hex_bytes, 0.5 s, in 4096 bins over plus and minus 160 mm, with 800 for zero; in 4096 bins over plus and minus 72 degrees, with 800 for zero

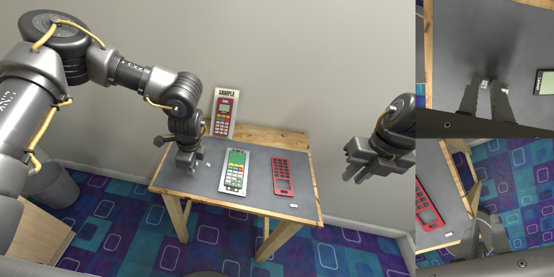R 379 430 259, 0 100 0, 96 0 -29, 18. L -53 523 349, 0 100 0, 26 0 97, 18. Base. Camera 541, 0 73 68, 100 0 0

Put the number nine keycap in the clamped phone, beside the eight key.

800800800800800800D5E800800800800800800F31800800800
